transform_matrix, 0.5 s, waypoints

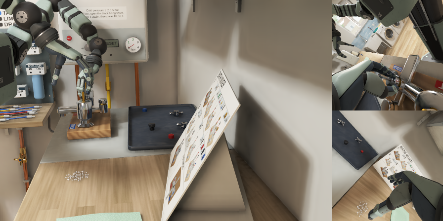R 403 -209 248, 0 0 -100, 100 0 0, 81, tips 13 -10 103, 18 89 104, 3 90 105, -11 90 102. L 349 174 129, -3 -6 -100, 24 97 -7, 30, tips 14 -19 104, 20 -62 106, 5 -61 105, -8 -34 55. Base. Camera 663 -1212 433, -1 97 -26, 100 0 -2
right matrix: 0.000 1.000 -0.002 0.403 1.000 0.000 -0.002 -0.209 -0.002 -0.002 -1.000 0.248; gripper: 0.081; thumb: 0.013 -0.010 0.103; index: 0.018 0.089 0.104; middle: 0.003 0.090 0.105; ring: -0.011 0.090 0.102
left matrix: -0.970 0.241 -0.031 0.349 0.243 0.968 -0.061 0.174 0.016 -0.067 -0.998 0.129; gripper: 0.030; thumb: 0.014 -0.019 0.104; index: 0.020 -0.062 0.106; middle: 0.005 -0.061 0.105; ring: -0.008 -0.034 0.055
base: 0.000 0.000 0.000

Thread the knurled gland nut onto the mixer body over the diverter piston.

right matrix: 0.000 1.000 -0.001 0.403 1.000 0.000 -0.001 -0.211 -0.001 -0.001 -1.000 0.248
left matrix: -0.268 0.963 -0.029 0.348 0.962 0.265 -0.062 0.173 -0.052 -0.045 -0.998 0.129; gripper: 0.015; thumb: 0.013 -0.024 0.104; index: 0.020 -0.059 0.105; middle: 0.005 -0.058 0.105; ring: -0.008 -0.034 0.052
